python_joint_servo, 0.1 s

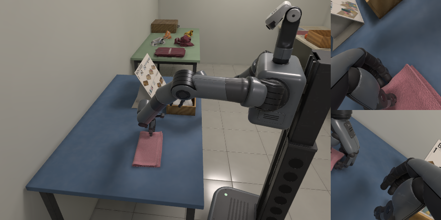R joints 22 41 -45 127 8 -78 57, 531 -93 132, 16 3 -99, 98 12 17, 34, tips 17 22 124, 26 72 125, 6 72 124, -13 41 66. L joints 95 35 -139 69 6 28 91, 617 76 19, -4 15 -99, -30 94 15, 23, tips 17 -27 124, 25 -67 124, 6 -66 124, -13 -40 66. Torso joints 661. Base. Camera 167 990 789, 31 -79 -52, -93 -37 -1
right.servo_j([0.379, 0.721, -0.777, 2.212, 0.136, -1.369, 0.991])
right.gripper.move(0.034)
right.move_thumb(0.017, 0.022, 0.124)
right.move_index(0.026, 0.072, 0.125)
right.move_middle(0.006, 0.072, 0.124)
right.move_ring(-0.013, 0.041, 0.066)
left.servo_j([1.654, 0.604, -2.429, 1.207, 0.099, 0.489, 1.584])
left.gripper.move(0.023)
left.move_thumb(0.017, -0.027, 0.124)
left.move_index(0.025, -0.067, 0.124)
left.move_middle(0.006, -0.066, 0.124)
left.move_ring(-0.013, -0.040, 0.066)
torso.move(0.661)
base.move(0.000, 0.000, 0.000)

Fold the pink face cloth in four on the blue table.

right.servo_j([0.380, 0.720, -0.777, 2.209, 0.138, -1.368, 0.990])
right.move_thumb(0.017, 0.021, 0.124)
right.move_index(0.025, 0.072, 0.125)
right.move_ring(-0.013, 0.040, 0.066)
left.servo_j([1.658, 0.594, -2.443, 1.196, 0.063, 0.496, 1.623])
left.gripper.move(0.016)
left.move_thumb(0.017, -0.031, 0.124)
left.move_index(0.025, -0.064, 0.125)
left.move_middle(0.006, -0.061, 0.124)
left.move_ring(-0.013, -0.041, 0.066)
